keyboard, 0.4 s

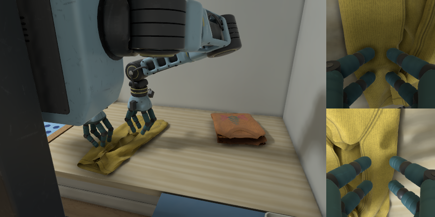R -90 403 793, -1 100 0, 89 1 -46, 22, tips 18 -19 131, 19 19 131, -19 18 131, -19 -19 131. L -229 430 751, 25 96 -10, 88 -27 -39, 14, tips 18 15 131, 19 -15 131, -19 -15 131, -19 15 131. Base. Camera 465, -1 38 93, 100 2 0

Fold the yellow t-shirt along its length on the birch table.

R> a2 f1 w3 L> f8
